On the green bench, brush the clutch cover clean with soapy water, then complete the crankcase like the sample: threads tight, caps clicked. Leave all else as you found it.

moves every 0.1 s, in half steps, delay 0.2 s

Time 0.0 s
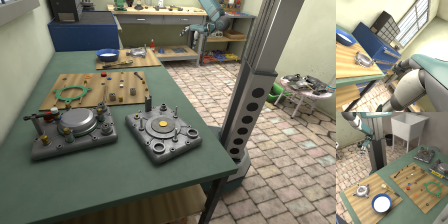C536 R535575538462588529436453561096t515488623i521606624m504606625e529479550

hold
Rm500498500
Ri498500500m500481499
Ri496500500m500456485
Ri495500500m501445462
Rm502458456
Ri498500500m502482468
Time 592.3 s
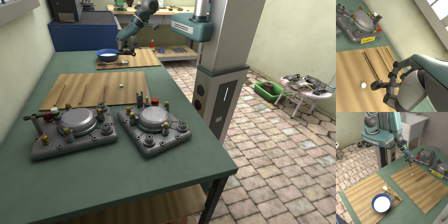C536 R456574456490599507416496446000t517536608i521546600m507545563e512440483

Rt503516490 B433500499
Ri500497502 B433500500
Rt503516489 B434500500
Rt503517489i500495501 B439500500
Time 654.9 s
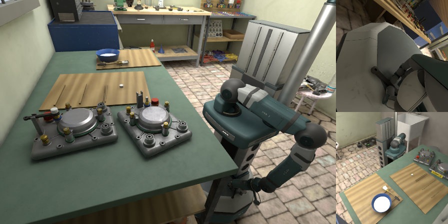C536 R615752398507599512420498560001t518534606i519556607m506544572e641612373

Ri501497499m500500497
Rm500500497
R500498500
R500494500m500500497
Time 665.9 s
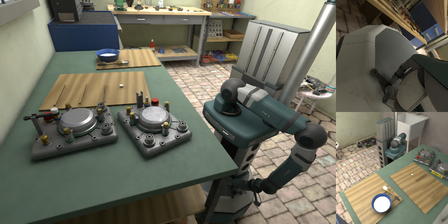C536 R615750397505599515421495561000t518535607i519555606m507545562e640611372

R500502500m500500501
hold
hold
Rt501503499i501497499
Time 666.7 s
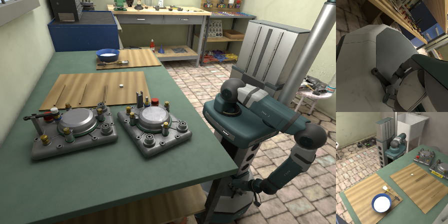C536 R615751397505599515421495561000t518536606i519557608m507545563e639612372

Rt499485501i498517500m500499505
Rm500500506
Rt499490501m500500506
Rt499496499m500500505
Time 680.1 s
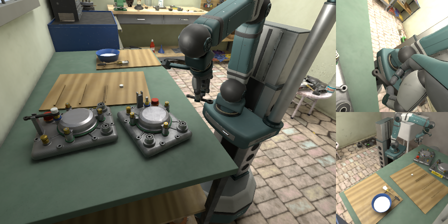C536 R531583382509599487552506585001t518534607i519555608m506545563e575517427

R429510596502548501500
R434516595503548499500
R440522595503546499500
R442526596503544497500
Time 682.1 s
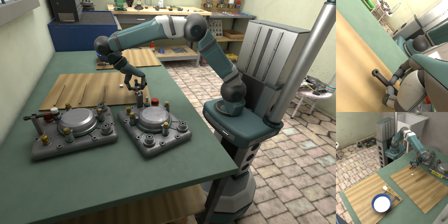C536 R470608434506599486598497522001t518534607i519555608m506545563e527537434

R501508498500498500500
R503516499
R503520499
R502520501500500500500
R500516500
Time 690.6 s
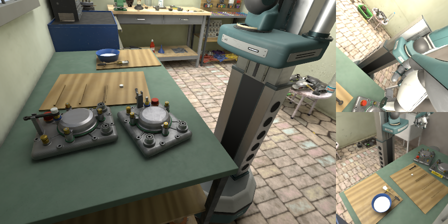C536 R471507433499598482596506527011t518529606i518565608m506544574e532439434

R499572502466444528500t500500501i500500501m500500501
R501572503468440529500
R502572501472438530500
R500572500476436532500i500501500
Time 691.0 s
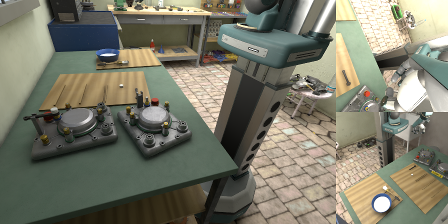C536 R470520433493591459579530554008t518531606i518563608m507544574e537436435

R500574500480436531500
R500572500485434531500
R498572499487434529500
R498572499492432529500
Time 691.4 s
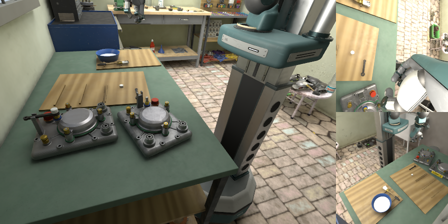C536 R471535433498582443540553575009t518530607i518564608m507544574e541433437

R499572497495432530500
R498572499500432530500
R498570499502432529500
R498570499506432530500
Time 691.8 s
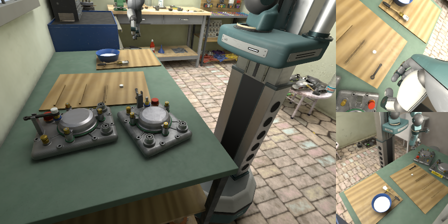C536 R471550433510580440489560579009t518530607i518564608m507544575e540434438

R498570499511432529500
R498570499513432528500
R498568499516434527500
R498568499520434528500
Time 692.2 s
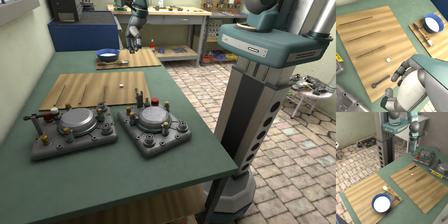C536 R471565433521586453442550565009t518530607i518564608m507544575e536437438

R498568499522434527500
R498568499525436526500
R498566499527438527500
R501566498530438528500
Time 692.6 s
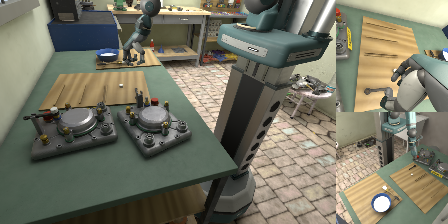C536 R470580434521595476410528534009t518530607i518564608m507544575e528443438

R501564498533440527500
R501564498534444525500
R499550497529454521500
R499536497522468516500
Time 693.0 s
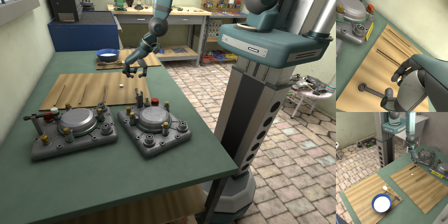C536 R470593435507600504400507496009t518530607i518564608m507544575e518452437

R501516498512484509500
R500506500
hold
hold
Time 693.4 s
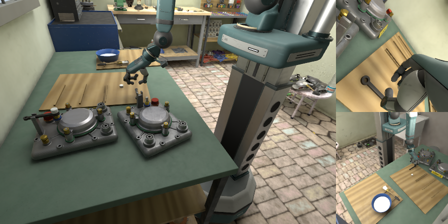C536 R469600435496598518403500477009t518530607i518564608m507544575e512460436

R500510500
R500522500
R500538500
R499548502502498501500
R501546503
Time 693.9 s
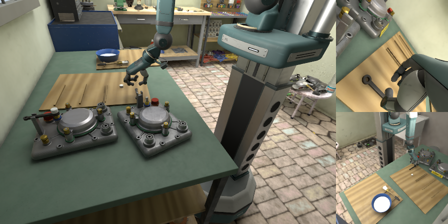C536 R469602435496598518403500477009t518530607i518564608m507544575e511462436

R500536500
R500526500
R500520500
hold
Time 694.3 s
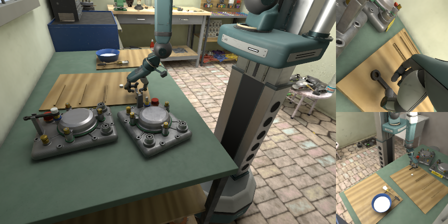C536 R469611435496598519403500476009t518530607i518564608m507544575e506471436

hold
hold
Rt500505499i500495500
R500502500
Rt500505500i501495500
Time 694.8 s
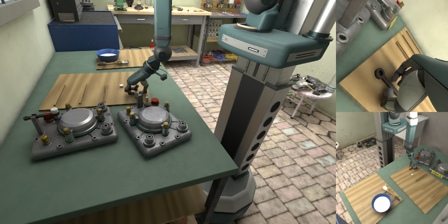C536 R469613435495598519403500476009t518530607i518564608m507544575e505473436

Ri501495500
hold
Rt500498500i500496501
Rt500499498i500499499m500500499
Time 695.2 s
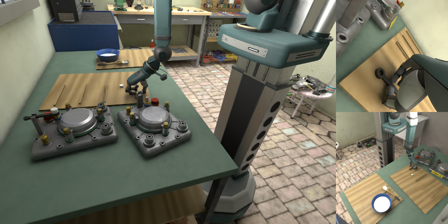C536 R469613435495598519403500476001t518535607i519559607m507544575e505473436

Rt500503497i500497498m500500497
Rt501507496i501495496
Rm500500497
Rt501507497i501493497m500500497
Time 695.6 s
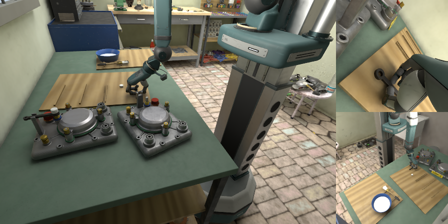C536 R469613435495598519403500476001t518534606i519556607m507544573e505473436

Rm500500497
Rt500504499i501495499m500500497
Rt500505498i501495498m500500497
Rt500506497i501494497m500500497
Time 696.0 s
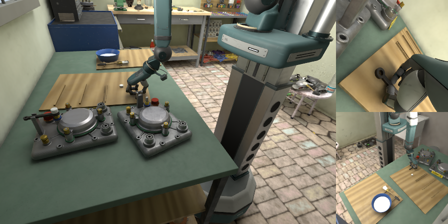C536 R469613435495598519403500476000t518535605i519556607m507544570e505473436

Rt500507497i501493496m500500497
Rm500500497
Rm500500497
Rt501507497m500501498
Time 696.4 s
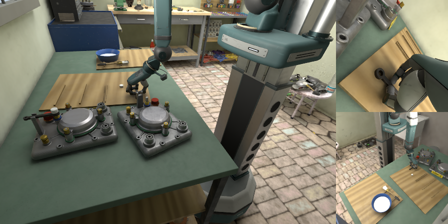C536 R469613435495598519403500476000t518535606i519556607m507544566e505473436

hold
R500498500
R500490500
R500482500t500506498i501494497
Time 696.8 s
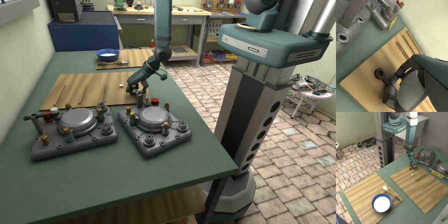C536 R469613435495598519403500476000t518535606i519556607m507545563e505473436

R500476500t500503499i501497498
R500476500t500502499
R500476500m500500501
R500484500
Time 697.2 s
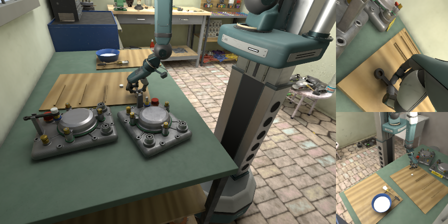C536 R470610435495598519403500476000t518535606i519556608m507545563e506470436

R500492500t500504498i500496498
hold
Rt501506497i501495497m500500499
hold
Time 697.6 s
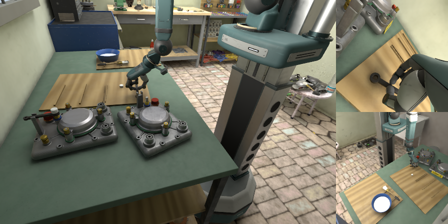C536 R469607435495598519403500476001t518535606i519556607m507545564e508467436

R500502500t501507496i501494496
R500508500t501508496i501493497
R500516500
R500520500
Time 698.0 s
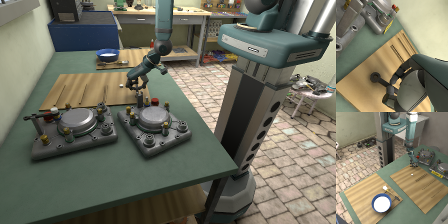C536 R469607435495598519403500476001t518535606i519555607m507545563e508467436

R500520500
R500518500
R500512500
R500510500
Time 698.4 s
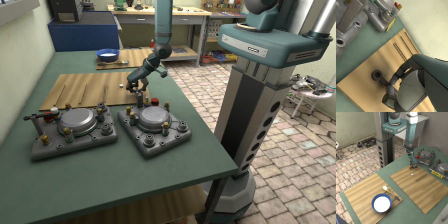C536 R469611435495598519403500476001t518535607i519555607m507545563e506471436

hold
hold
Rt500506498i501494497
Rt500502499i500498499
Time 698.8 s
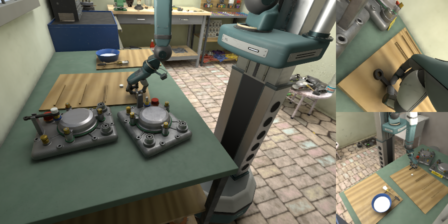C536 R469612435495598519403500476001t518535606i519556608m507545563e505472436

Rt500499500i500501500
Rt500497500i499503500
Rt500494500i499505500
R500502500
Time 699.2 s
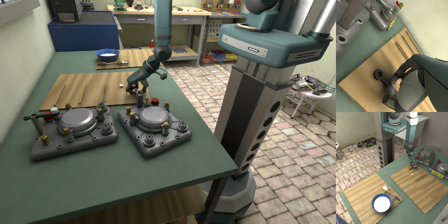C536 R469613435495598519403500476001t518534606i519556608m507545563e505472436

Rt500499500i499505500m500499504
Rm500499506
Ri500502500m500500506
Rm500500506
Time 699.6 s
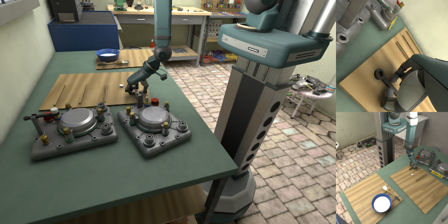C536 R469613435495598519403500476008t518530606i518562608m507544565e505473436

Rm499500505
Rm499499504
Rm500500502
Rm500500502
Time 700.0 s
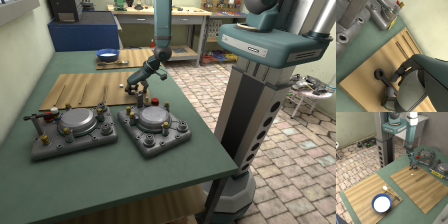C536 R469613435495598519403500476008t518531606i518563608m506544572e505473436

Rm500500501
R501502498
R501502496
R501502496
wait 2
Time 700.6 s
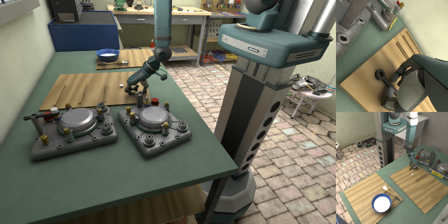C536 R469613435495598518403500476007t518531606i518563608m506543574e505473436

hold
Rt500505500i500495500
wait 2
Ri501495500
hold
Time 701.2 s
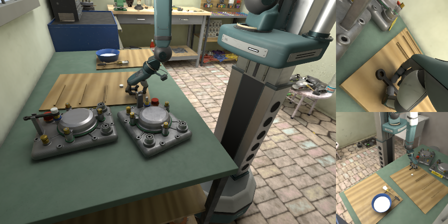C536 R469613434495598518403500476002t518535606i518559607m506543574e505473435

Rt500498500i500499500
Rt500501498i500498498m500500499
Rt501505497i501496497m500500497
Rt501506497i501495497
Rt501507497i501493497m500500497
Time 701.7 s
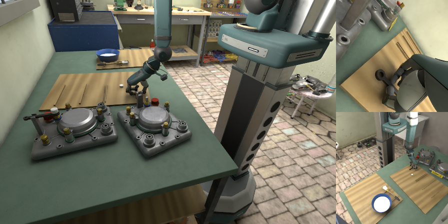C536 R470613434495598518403500476001t518534606i519557607m506543574e505473435

Rm500500497
Rm500500497
Rt500505498i501496498m500500497
Rt500502499i501497499m500500497
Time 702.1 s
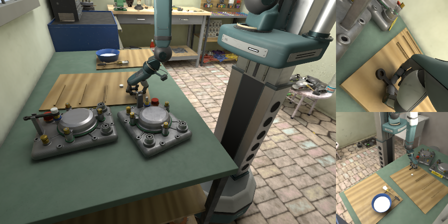C536 R470613434495598518403500476000t518535605i519557607m506544570e505473435

R500502500500500500500m500500497
Rm500500497
R500500500t500503499i500497499m500501498
Rt500504499m500501498
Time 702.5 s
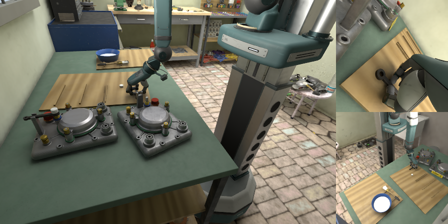C536 R469613435495598518403500476000t518535606i519556607m506544566e505473435

R500496500t500505498i500496498
R500490500i501495498
R500484500
R500480500t501503499i501497499
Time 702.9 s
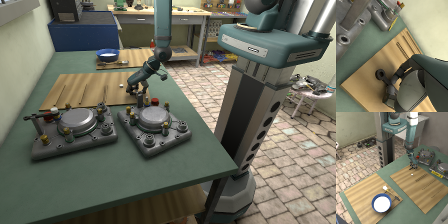C536 R470613434495598518403500476000t518535606i519556608m506545564e505473435

R500480500i500497498
R500482500t500504499i500496498
R500488500t500505498i500495497
Rt500506497i501495497
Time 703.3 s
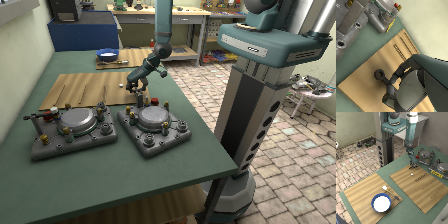C536 R470610434495598518403500476000t518535606i519556608m506545563e507469435

Rt501507496i501494496
Rt501508496
Ri502493496
R500504500i501493496m500501499
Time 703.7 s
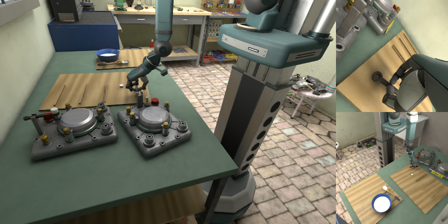C536 R470608434495598518403500476000t518535607i519556608m506545563e507468435

R500510500
R500516500
R500518500
R500516500
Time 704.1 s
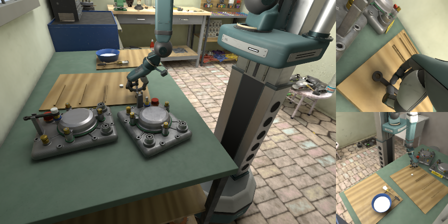C536 R469609434495598518403500476000t518535607i519556607m506545563e507469435

R500512500498502499500
R502508501494506498500
R502504501492512499500
R500502500490516498500
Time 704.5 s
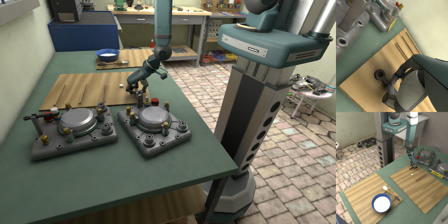C536 R469612434496598518403500477001t518535607i519556607m506546562e505472435

R500502500488518498500
R501502503488516498500
R501502503490514498500
R500502500494510500500
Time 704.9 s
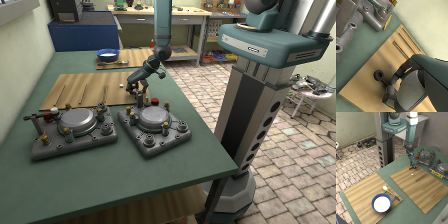C536 R470613434498599511401500486000t518535606i519556608m506546562e505472436

R500502500
hold
hold
Rt501504498i501496498
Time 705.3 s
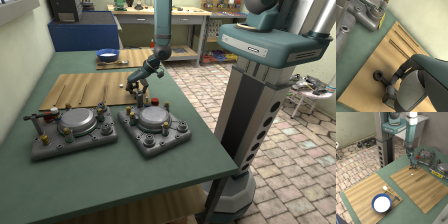C536 R470613434499600506400500493000t518535606i519556608m506546562e505472436

Rt499500500i500499500
Rt500498500i500502500
Rt500495501i499505500
Rt500495500i499505500
Rt500498500i499505500m500499503
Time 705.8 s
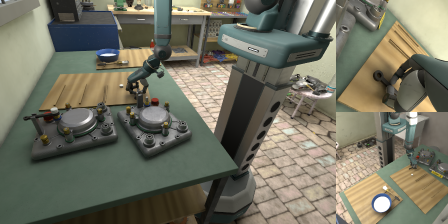C536 R470613434499600506400500493001t518535606i519556608m506546562e505472437

Rm500499506
hold
Rm500500506
Rt500499500m500500505
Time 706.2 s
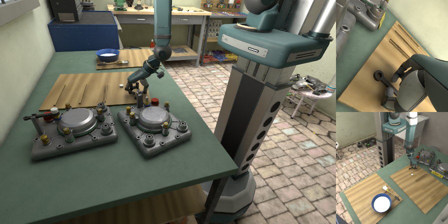C536 R470613434499600506400500493007t518531606i518562608m506545565e505472437

Rm500500502
Rm500500502
Rm500500502
R500502500m500499503
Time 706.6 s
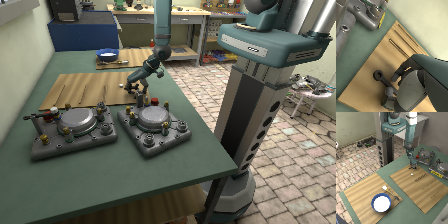C536 R470613434499600506400500493008t518531606i518563608m506544571e505472437

Rm500500502
R501504498m500500501
R501504498
hold
R500502500
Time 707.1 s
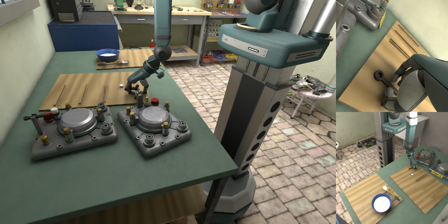C536 R470613434499600506400500493008t518531606i518563608m506544574e505473436

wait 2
Rt500505500i501496501
hold
Ri501495500
Ri500495500
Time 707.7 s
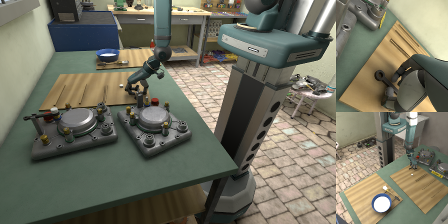C536 R470614434499600506400499493005t518533606i518561608m506544574e505473436

Ri500495500
Rt500498499i500499499
Rt500503497i501496497m500500498
Rt501508495i502493495m500500497
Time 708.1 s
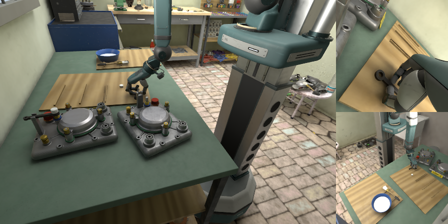C536 R470613434499600506400499493000t518535607i518557608m506544574e505473436

Rt501509495i501492496m500500497
Rt501510496i501491496m500500497
Rm500500497
Rm500500497
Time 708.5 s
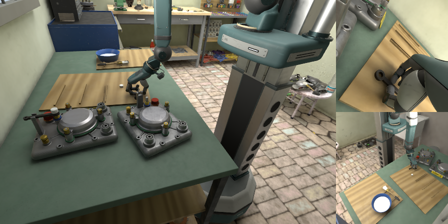C536 R470614434499600506400500493000t518535605i519557607m506544571e505473436

Rt501510495m500500497
hold
Rm500500497
hold
Rm500500497
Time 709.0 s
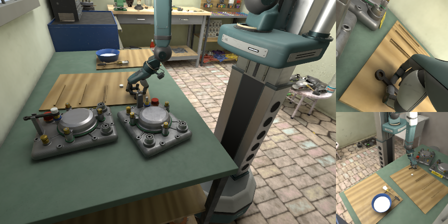C536 R470614434499600506400500493000t518535606i519556607m506544567e505473436

R500500500
R500498500
R500492500i502490495m500501499
R500488500
R500482500
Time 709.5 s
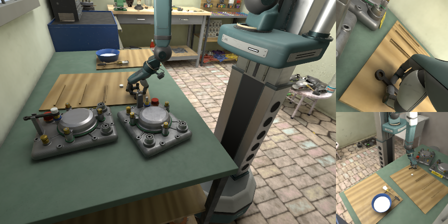C536 R470614434499600506400500493000t518535606i519556607m507544564e505473436

R500480500
R500480500
R500484500
hold
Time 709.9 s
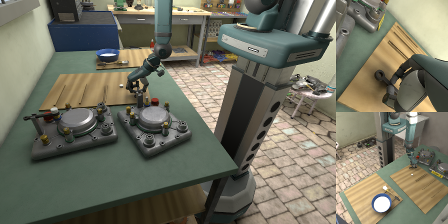C536 R470610434499600506400500493000t518535606i519556608m507545563e506470436

hold
hold
R500482500
R500462500
